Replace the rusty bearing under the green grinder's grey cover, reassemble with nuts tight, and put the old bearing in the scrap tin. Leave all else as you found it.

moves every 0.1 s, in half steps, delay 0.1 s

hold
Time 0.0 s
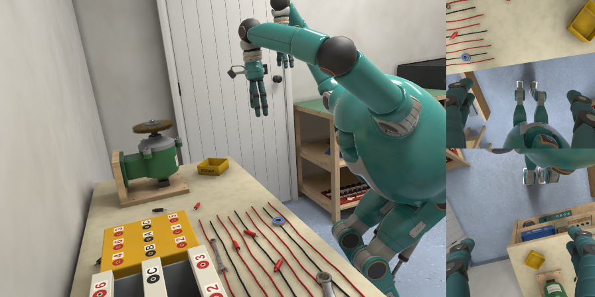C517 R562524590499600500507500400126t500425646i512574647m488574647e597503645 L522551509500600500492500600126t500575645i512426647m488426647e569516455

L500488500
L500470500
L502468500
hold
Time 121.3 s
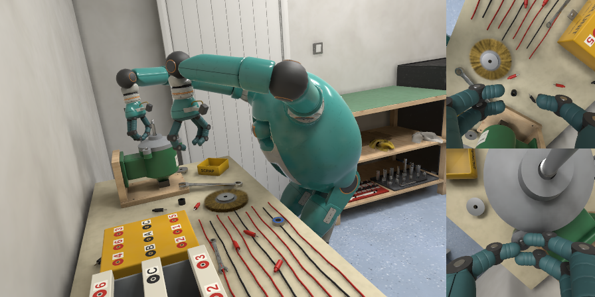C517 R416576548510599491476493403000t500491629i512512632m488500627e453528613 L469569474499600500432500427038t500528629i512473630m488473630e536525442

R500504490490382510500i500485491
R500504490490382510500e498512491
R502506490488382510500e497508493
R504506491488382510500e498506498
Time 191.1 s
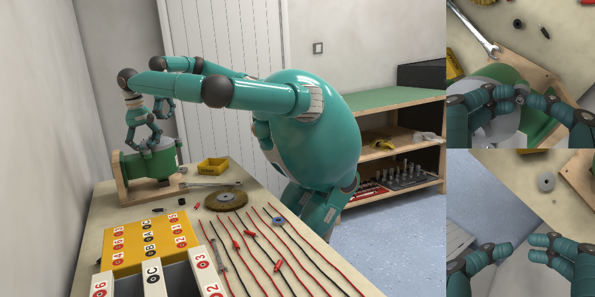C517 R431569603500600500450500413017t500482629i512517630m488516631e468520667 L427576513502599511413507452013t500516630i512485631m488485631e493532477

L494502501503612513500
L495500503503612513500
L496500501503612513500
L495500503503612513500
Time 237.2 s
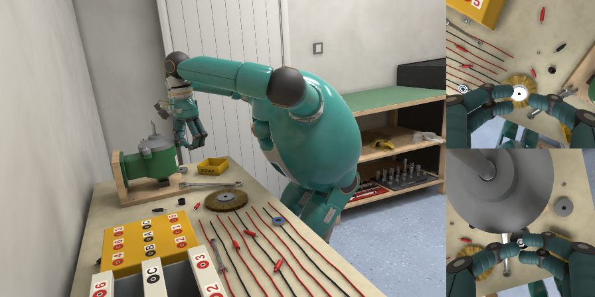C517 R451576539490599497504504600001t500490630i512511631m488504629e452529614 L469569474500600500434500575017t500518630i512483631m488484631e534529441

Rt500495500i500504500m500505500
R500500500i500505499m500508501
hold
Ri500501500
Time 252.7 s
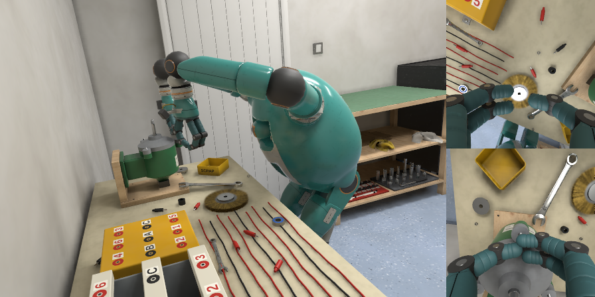C517 R448572539500600500542500409000t500493628i512503629m488509629e456519612 L469569474500600500434500575017t500518630i512483631m488484631e534529441

Rt500491501m500506501
hold
hold
hold
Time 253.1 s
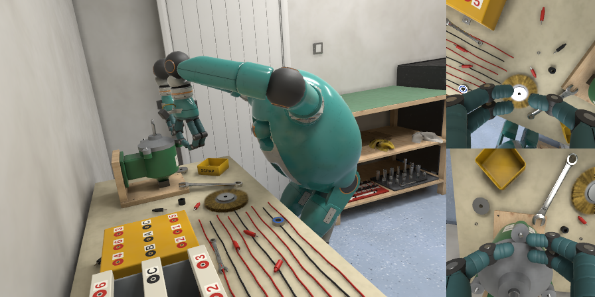C517 R448572539500600500542500409016t500483629i512515630m488516630e456519612 L469569474500600500434500575017t500518630i512483631m488484631e534529441

hold
hold
hold
hold
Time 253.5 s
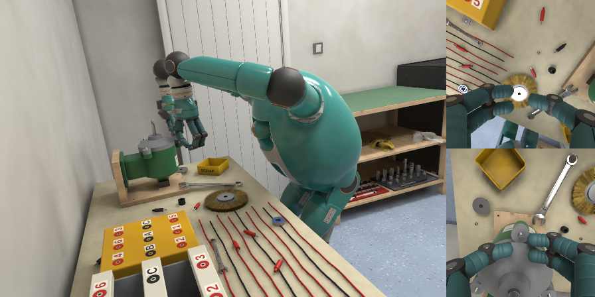C517 R448572539500600500542500409017t500482629i512516630m488516630e456519612 L469569474500600500434500575017t500518630i512483631m488484631e534529441

hold
hold
R500502502499548504500t500502500e505488505
R501504504499594506500t500505498i500497499m500497499
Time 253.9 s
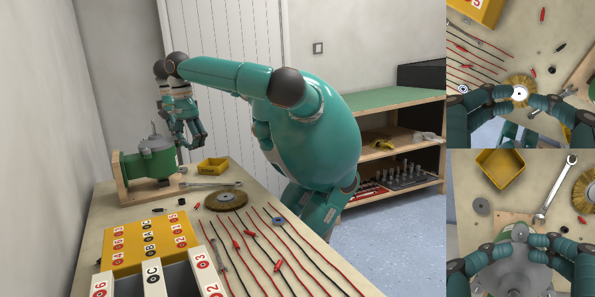C517 R448572539500600500539500408017t500482629i512516630m488516630e457518612 L469569474500600500434500575017t500518630i512483631m488484631e534529441

R503504507497612504500t500503500i500499500m500499500e511474506
R503506507497614504500t500505497i500496498m500496498
R503506507495616503500t500508496i500494497m500493497e513474507
R505506505495614503500t500500501i500499500m500499500
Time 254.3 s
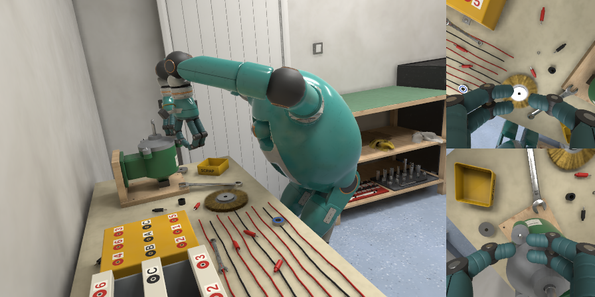C517 R449573540497600500457498410010t500487628i512514629m488514629e459512614 L469569474500600500434500575017t500518630i512483631m488484631e534529441

R505504503495614503500t500496503i500502502m500502502
R505504503493614503500e516472501
R504506501493614503500
R504506501493614503500
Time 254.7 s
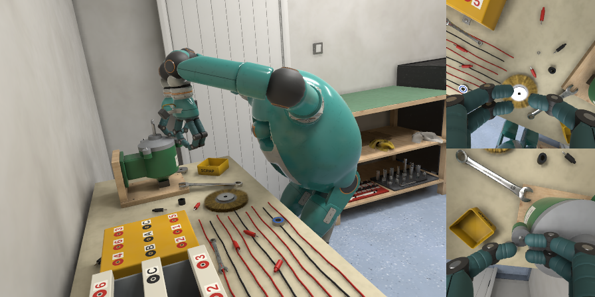C517 R450574541494600499404494473012t500485629i512514630m488514630e462507614 L469569474500600500434500575017t500518630i512483631m488484631e534529441

R506508499491614502500e519472496
R507506497489614504500e524468493
R505504497489614502500
R503506496489606502500t500505500i500496500m500496500e523474488
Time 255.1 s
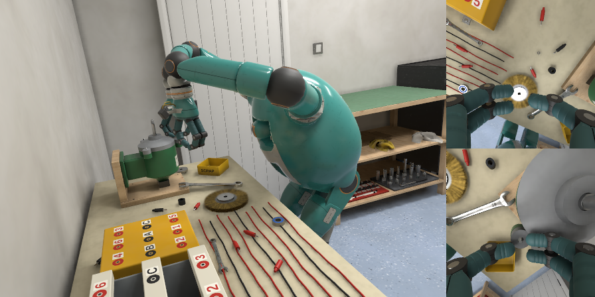C517 R451575540492600498417494555013t500484630i512514631m488514631e467501613 L469569474500600500434500575017t500518630i512483631m488484631e534529441

R501502496494568501500t500506500i500495500m500495500
Ri500495500m500495500
R500500502500504500500t500504500i500495500m500495500
R500500502t500503500i500495500m500495500
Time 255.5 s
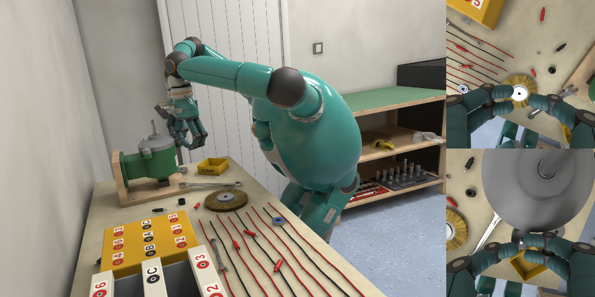C517 R451576540491600497445497584003t500490630i512510631m488510631e469499612 L469569474500600500434500575017t500518630i512483631m488484631e534529441

R500500500t500503500i500495500m500495500
R500500500500492500500t500504500i500496500m500496500
R500502500504452501500t500503497i500497497m500498498e475528511
R497502504510410502500t500506494i500493495m500496496
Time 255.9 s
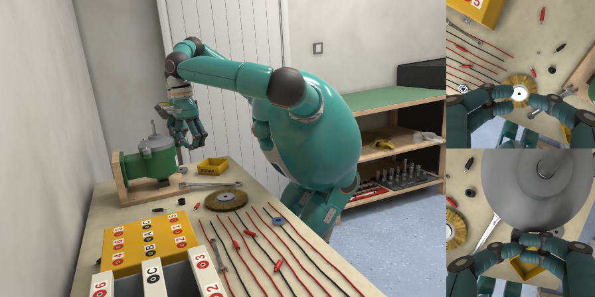C517 R451576540491600497444497583000t500492630i512508632m488505631e469499612 L469569474500600500434500575017t500518630i512483631m488484631e534529441

R497502504512392502500t500509492i500489492m500494495
R497500504512388502500t500510492m500494496e482524509
R495498505510388502500t500511492i500490494m500494497
R491498504510388502500t500510494i500494498e484524509
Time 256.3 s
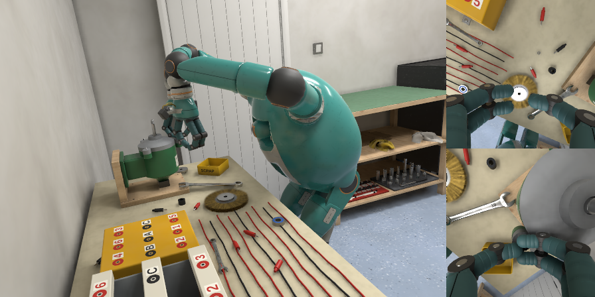C517 R451576540490599498403491523000t500494628i512502627m488502627e463506614 L469569473500600500434500575017t500518630i512483631m488484631e534529441

R489498502512388502500m500494498e487522503
R490498500512388502500e487522503
R488500498510388502500t500510493i500494497e487522501
R489500496510388502500t500511493m500494497e488522500
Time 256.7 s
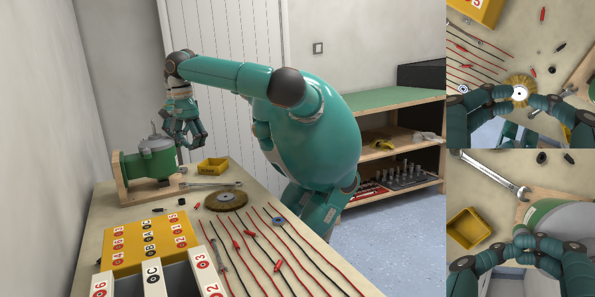C517 R450576541490599498419491442000t500495628i512501628m488501628e460511616 L469569474500600500434500575017t500518630i512483631m488484631e534529441

R491500492510388502500e489522496
R494500491510388502500e491518494
R496500489510388502500i500494497e491520494
R496500489510388502500e491520492
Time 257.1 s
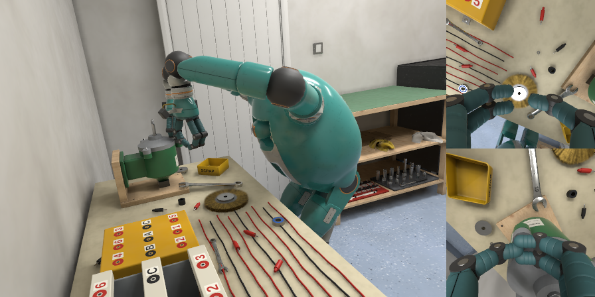C517 R449576540490599497500497400000t500495628i512500628m488500628e457516615 L469569474500600500434500575017t500518630i512483631m488484631e534529441

R500500488510388502500e493516493
R502500488509388504500m500494496e493516493
R504500489510388502500e493518493
R506500489510388502500e493518493
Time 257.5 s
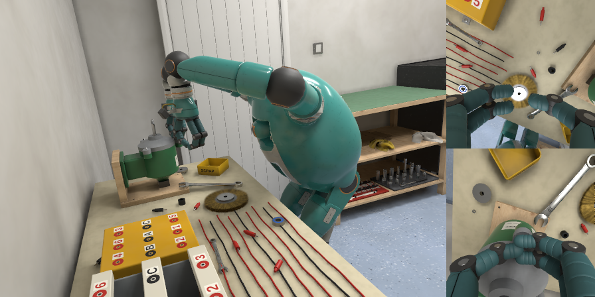C517 R449576539490599497574506433000t500495629i512500628m488500628e455520615 L469569474500600500434500575017t500518630i512483631m488484631e534529441

R508500489510386502500e495514493
R510500492510386502500e495514493
R511500494510386502500i500494496e495514495
R513500497510388502500e496510497
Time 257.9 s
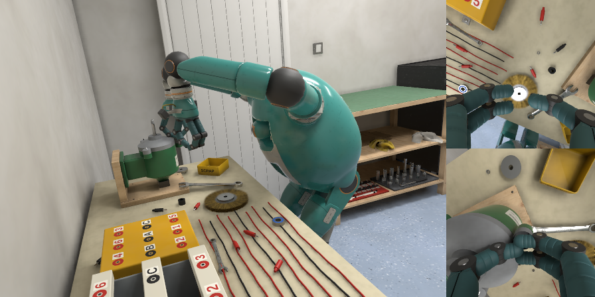C517 R449576538490599497600510500000t500495629i512500628m488500628e454523614 L469569474500600500434500575017t500518630i512483631m488484631e534529441

R513500499512388502500
R512500500512386502500
R512500502512386502500t500512492e496512499
R511500504510396502500t500511492e498506502
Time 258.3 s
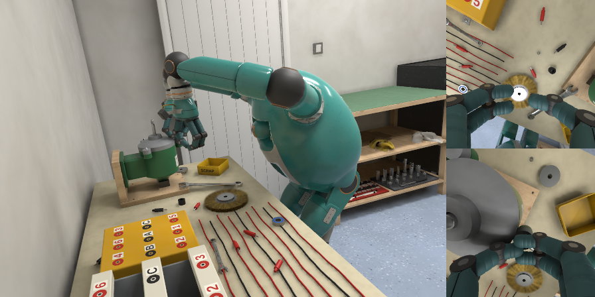C517 R450576538490599497558508581000t500495629i512500628m488500628e453526613 L469569474500600500434500575017t500518630i512483631m488484631e534529441

R509500504506434501500t500506495i500499498m500498498
Rt500497499i500508501m500507501
Rt500490501i500514502m500513502
Ri500516503m500513502
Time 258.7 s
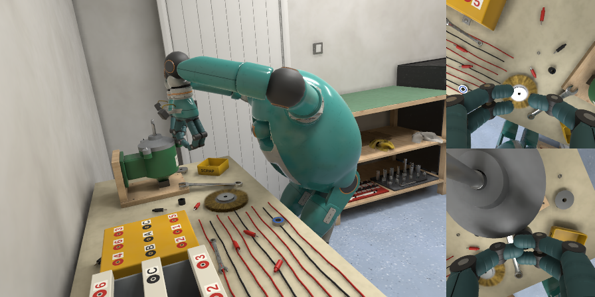C517 R451576538490599497521505598000t500494628i512500627m488503628e453527614 L469569473500600500434500575017t500518630i512483631m488484631e534529441

Rt500492502i500517505
R500502502500500500500i500513504
R498502500i500505501
Ri500499500
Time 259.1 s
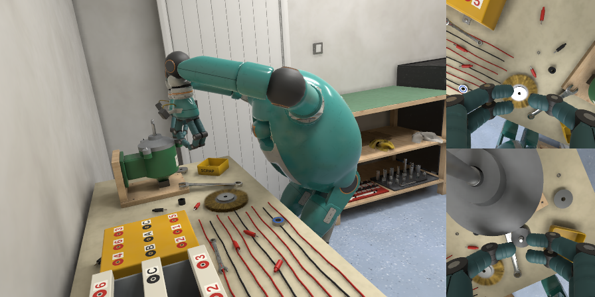C517 R451576539491600497521505598014t500485629i512518631m488514630e453527614 L469569474500600500434500575017t500518630i512483631m488484631e534529441

Ri500496499
hold
hold
R500482500i500499500
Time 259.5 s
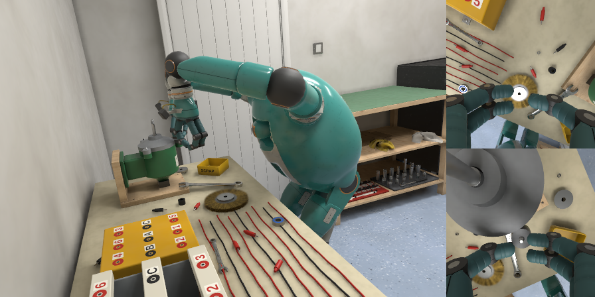C517 R451576539491600497521505598014t500484630i512515631m488515630e453527614 L469569474500600500434500575017t500518630i512483631m488484631e534529441

R502464500
R519450506
R533450509
R525466507
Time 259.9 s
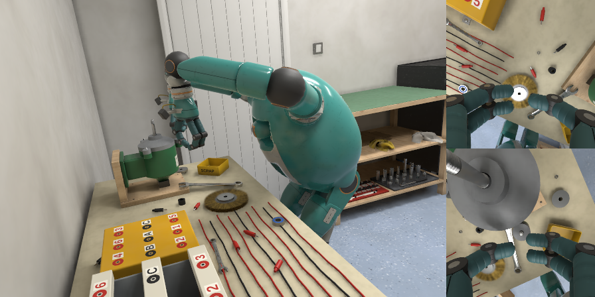C517 R454568539491599497521505598013t500484630i512515631m488515630e454523614 L469569474500600500434500575017t500518630i512483631m488484631e534529441

hold
hold
hold
hold
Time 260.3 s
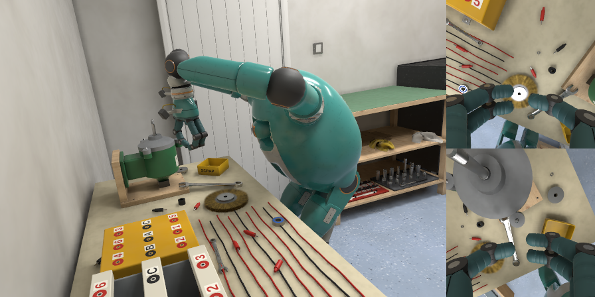C517 R456565540490599497521505598013t500484630i512515631m488515630e455522614 L469569474500600500434500575017t500518630i512483631m488484631e534529441

B496500500
B490500500
B483500500
B476500500
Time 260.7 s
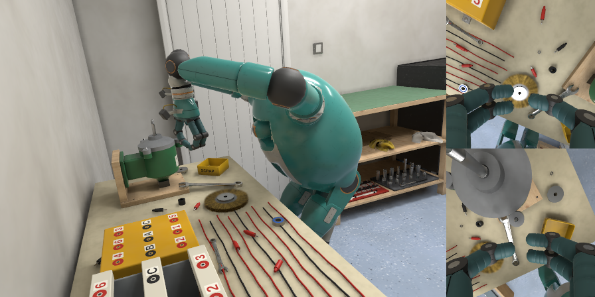C517 R457565540491600497521505598013t500484630i512515631m488515630e456522615 L470569474500600500434500575017t500518630i512483631m488484631e536529441

B469500500
B463500500
B457500500
B451500500
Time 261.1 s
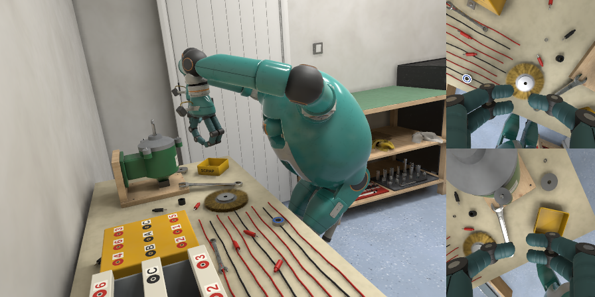C517 R470565544491600497521505598013t500484630i512515631m488515630e469522618 L483569478500600500434500575017t500518630i512483631m488484631e548529445

B446500501
B442500501
B439500500
B435500500
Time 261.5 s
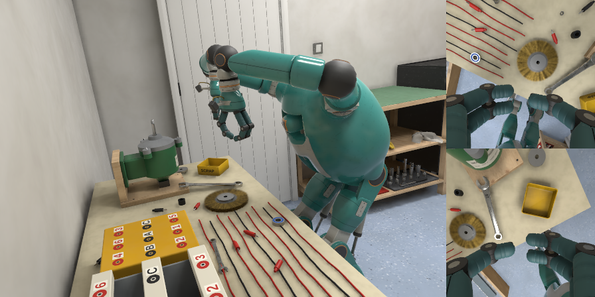C517 R492565551491600497521505598013t500484630i512515631m488515630e491522625 L505569484500600500434500575017t500518630i512483631m488484631e570529452

B432500500
B430500500
B429500500
B428500501
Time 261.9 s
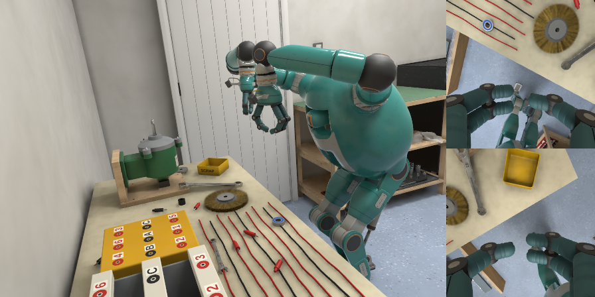C517 R524565560491600497521505598013t500484630i512515631m488515630e526522635 L537569494500600500434500575017t500518630i512483631m488484631e606529462

B428500501
B428500500
B429500500
B432500500
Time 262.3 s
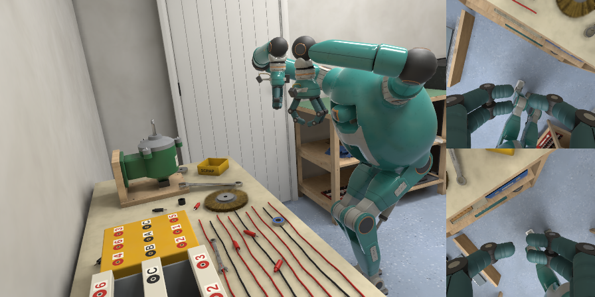C517 R551565568491600497521505598013t500484630i512515631m488515630e549522642 L564569502500600500433500575017t500518630i512483631m488484631e629529469

B435500501
B438500500
B442500500
B447500500
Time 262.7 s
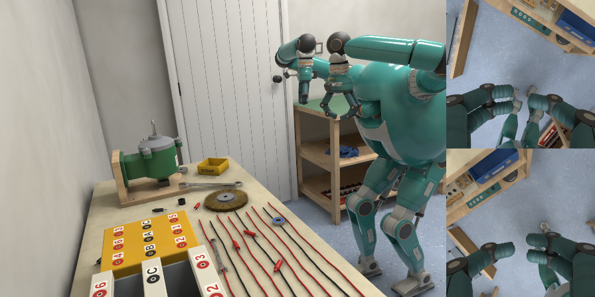C517 R579565576491599497521505598013t500484630i512515631m488515630e577522650 L592569510500600500433500575017t500518630i512483631m488484631e657529477

B451500501
B457500500
B463500500
B469500500
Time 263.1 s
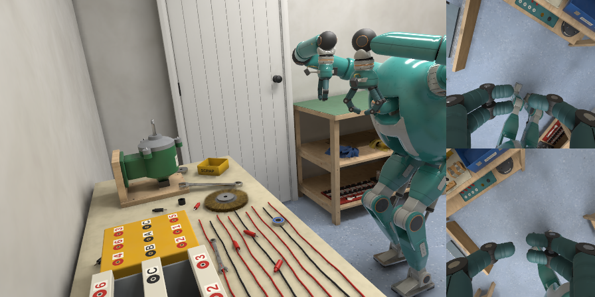C517 R602565583490599497521505598013t500484630i512515631m488515630e601522658 L615569517500600500433500575017t500518630i512483631m488484631e681529485

B475500500
B483500500
B490500500
hold
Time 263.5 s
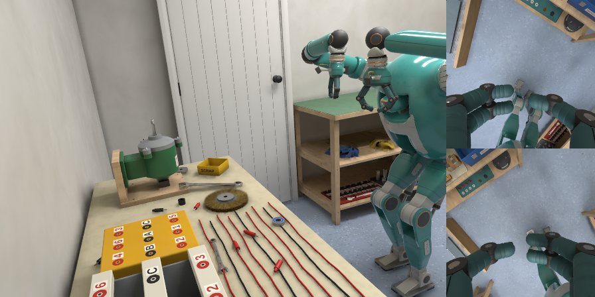C517 R610565586490599497521505598013t500484630i512515631m488515630e608522660 L624569520500600500433500575017t500518630i512483631m488484631e688529487

hold
hold
hold
hold
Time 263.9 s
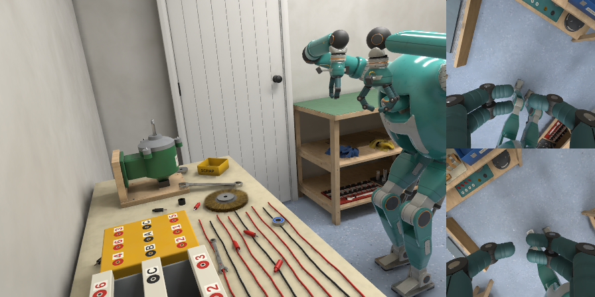C517 R610565586491600497521505598013t500484630i512515631m488515630e609522660 L624569520500600500433500575017t500518630i512483631m488484631e689529487

hold
R500506500e496512499 L500506500
R498514500e491532494 L498514500e495524497
R498522500e488546491 L498522500e491538496
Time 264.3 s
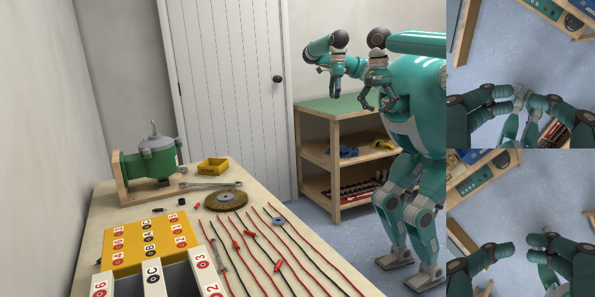C517 R611566586491600497521505598013t500484630i512515631m488515630e608525660 L624570520500600500433500575017t500518630i512483631m488484631e688531487

R500528500e486552491 L500528500e491544496
R500532500500500498500e488556491 L500532500e491548494
R500538500e486562491 L500538500500500498500e491554494
R500546500e486564491 L500544500e493554494
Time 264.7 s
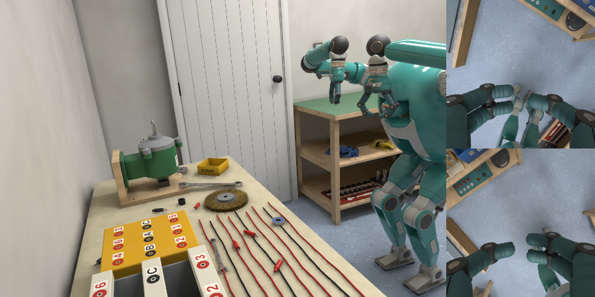C517 R610573586492600497521505598013t500484630i512515631m488515630e605538658 L624577520500600500433500575017t500518630i512483631m488484631e686542486

R500550498e487564493 L500550500e495554493
R500542500e489554494 L500542498e495548495
R500532500e493544494 L500532498e496540497
R500534500e493546494 L500536500e496544497
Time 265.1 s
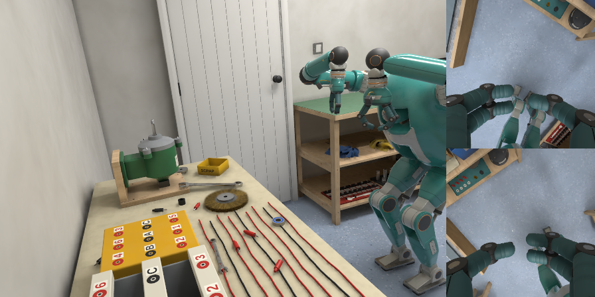C517 R611582586492600497521505598013t500484630i512515631m488515630e602550656 L624586519501600500433501575017t500518630i512483631m488484631e685552485

R500542500e491554494 L500542502e495552495
R500540500e491552494 L500540500e493550496
R500540500e491550494 L500538500e497546495
R500542500e491552494 L500542500e497546495
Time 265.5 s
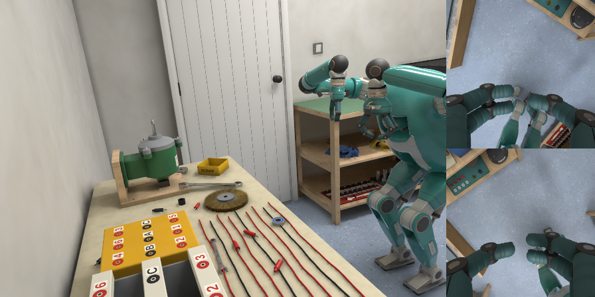C517 R610591586492600497521505598013t500484630i512515631m488515630e601561655 L624595520501600500433501575017t500518630i512483631m488484631e684563484

R500544500e491554494 L498544500e495550495
R500540500e491550494 L498542500e495548495
R500538500e491548494 L500540500e495546495
R500538500e491548494 L500536500e495546495
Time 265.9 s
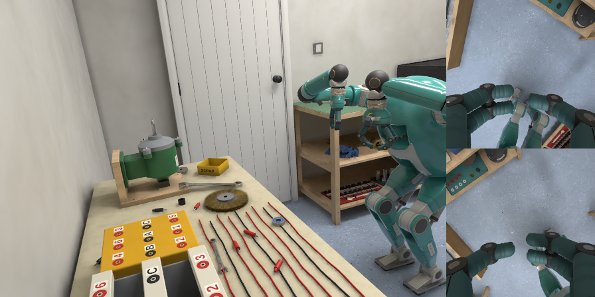C517 R610600586491600497521505598013t500484630i512515631m488515630e599572654 L624604520501600500433500575017t500518630i512483631m488484631e683573483

R500540498e491548494 L500538500e495546495
R500536498e491544494 L500536500e495542497
R500540500e489548494 L500540500e493546494
R498544502e489554494 L498546500e491554494
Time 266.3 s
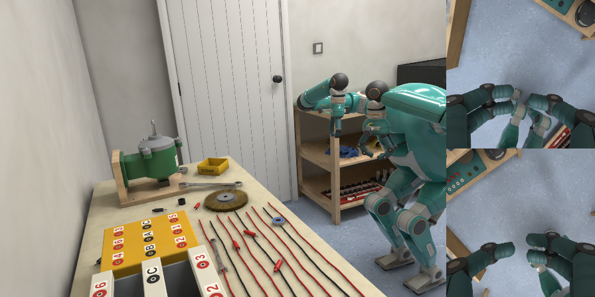C517 R610609586492600497521505598013t500484630i512515631m488515630e597583652 L624612520501600500433501575017t500518630i512483631m488484631e682583482

R498540500e489546494 L498540500e493548494
R500540498e489544496 L500540500e493546494
R500544500e487548495 L502544500e491554494
R498546500e487548495 L500546500e491556494
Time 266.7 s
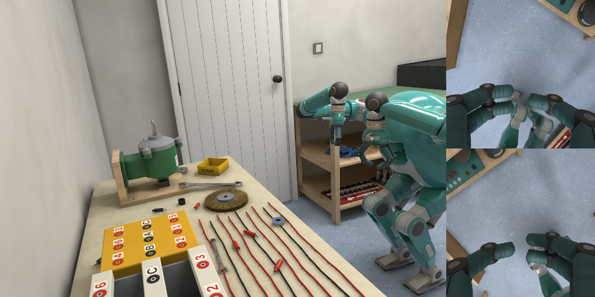C517 R610618586492600497521505598013t500484630i512515631m488515630e594593651 L624622520501600500434501575017t500518630i512483631m488484631e680594481

R500544500e487546495 L498546500e491556494
R500544500e487546495 L498544500e489554494
R500542500e487542495 L500542500e491552494
R500544500e487544495 L500544498e493552494
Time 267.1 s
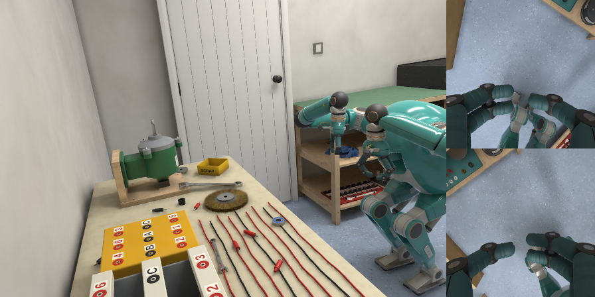C517 R610628586491600497521505598013t500484630i512515631m488515630e591603650 L623632520501600500434500575017t500518630i512483631m488484631e678606479

R500542500e487542495 L500542500e493546494
R500540500e487542495 L500540500e495544495
R500542500e487542495 L500542500e495546493
R502544500e487544495 L500544500e495546493
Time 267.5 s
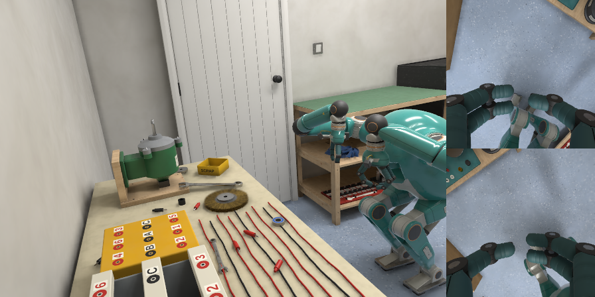C517 R610636586491600497521505598013t500484630i512515631m488515630e589610649 L623640519501600500434500575017t500518630i512483631m488484631e677613478

R502542500500500502500e487544495 L502544500500500502500e495546493
R500540502e489542496 L502540500e495544493
R500536500e491536496 L502534500e495538495
R502530500e491530496 L502530500e495532495
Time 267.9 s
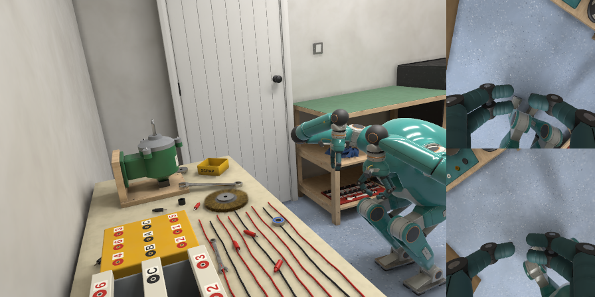C517 R610645586491600497521505598013t500484630i512515631m488515630e586619648 L624649520500600500434500575017t500518630i512483631m488484631e676623477

R502528500e493530494 L500528500e494536499
R500524500e493526494 L500524500e491530496
R500516500e496518497 L502516500e496520499
R502508500 L502508500e498510500
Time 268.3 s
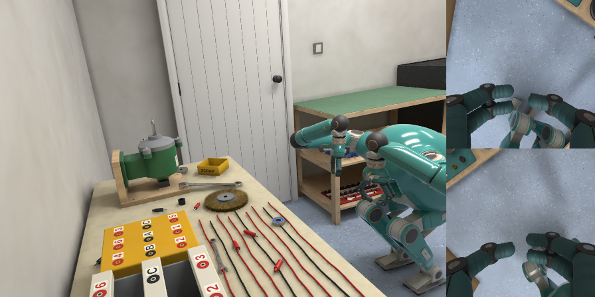C517 R610652586491600497521505598013t500484630i512515631m488515630e585626647 L624656520500600500434500575017t500518630i512483631m488484631e674631476

hold
hold
L500502500
hold
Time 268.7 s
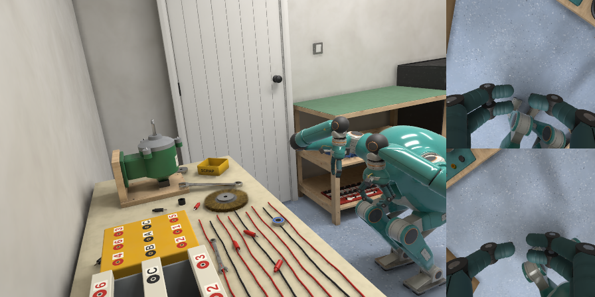C517 R611652586491600497521505598013t500484630i512515631m488515630e585627647 L624656520500600500434500575017t500518630i512483631m488484631e674632476

hold
hold
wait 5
L500546500500504500500m500499500e526498493
L500594500500506500500e537504491
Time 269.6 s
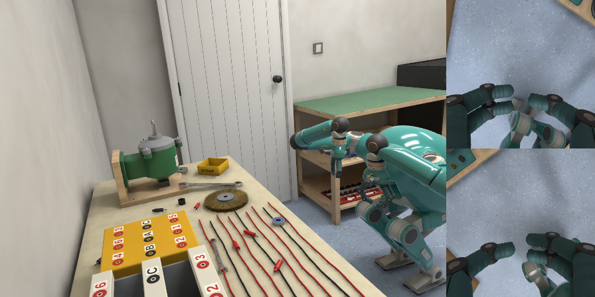C517 R611652586491600497521505598013t500484630i512515631m488515630e585627647 L624660520500600500434500575017t500518630i512484631m488484631e676632475

L500612500500508500500e535512491
L500612500500510500500
L500610500500510500500
L500610500500508502500
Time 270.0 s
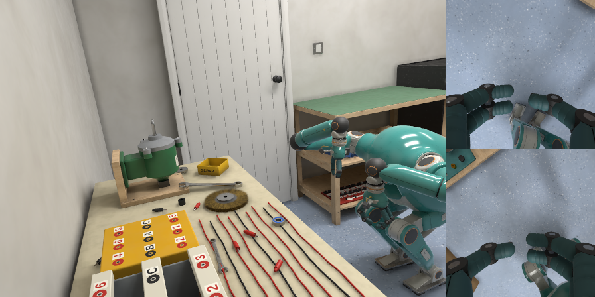C517 R611652586491600497521505598013t500484630i512515631m488515630e585627647 L624685520501600500439501580018t500518630i512483631m488483631e682636474

L502610502502508502500
L505610503502508500500
L509610504500508500500
L515608505500510502500
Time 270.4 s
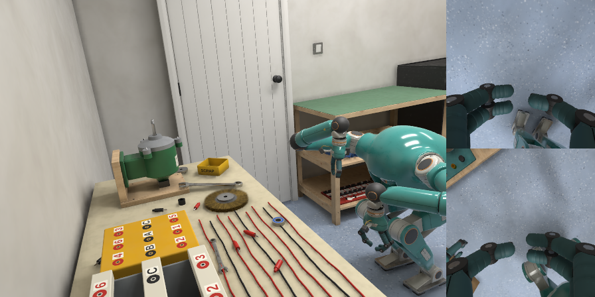C517 R611652586491600497521505598013t500484630i512515631m488515630e585627647 L625709520501600500444500583018t500518630i512483631m488483631e683643473

L523606507500510502500
L531604510500508500500
L538602512500508500500
L544600513500508502500
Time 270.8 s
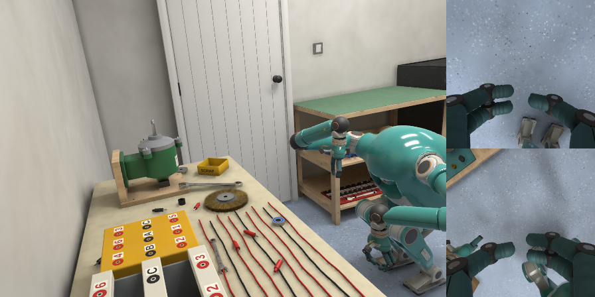C517 R611652586491600497521505598013t500484630i512515631m488515630e585627647 L632732522501600500450500587018t500518630i512483631m488483631e684652473

L550596516500508502500
L556592518500508500500
L561588519500508500500e513540505
L565586520500508500500
